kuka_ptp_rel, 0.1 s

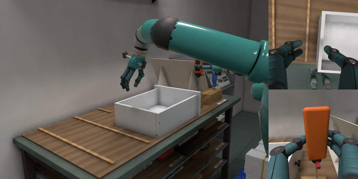R joints 38 91 -37 126 159 48 18, 581 -361 273, 100 1 0, 1 -100 1, 35, tips 0 -21 143, 12 31 148, -12 31 148. L joints 118 50 -92 72 -84 73 -42, 656 146 241, 34 0 -94, 0 -100 0, 50, tips 0 34 145, 12 -33 146, -12 -33 147. Torso joints 453. Base. Camera -44 943 480, 63 -74 -24, -76 -65 -3

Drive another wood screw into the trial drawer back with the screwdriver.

R: PTP_REL {A1 -0.80, A2 4.58, A3 0.99, A4 2.07, A5 -1.48, A6 -3.48, A7 0.57}
R: GRIP(20.4)
L: PTP_REL {A1 -0.73, A2 -1.26, A3 -0.06, A4 -1.32, A5 -0.30, A6 -0.67, A7 -0.33}
L: GRIP(49.6)
